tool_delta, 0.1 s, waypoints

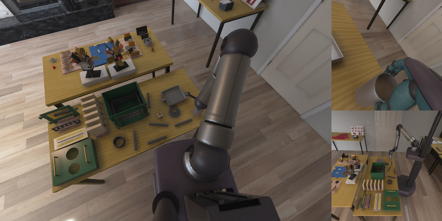R 244 842 486, 0 100 0, 58 0 82, 60, tips 15 9 125, 24 84 125, 7 84 125, -10 43 56, -22 41 51. Base. Camera 981, 0 88 47, 100 0 0

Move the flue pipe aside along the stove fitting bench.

R499500513500499500485t502522498i499490499m500490498r500499500l500500500 B500500500
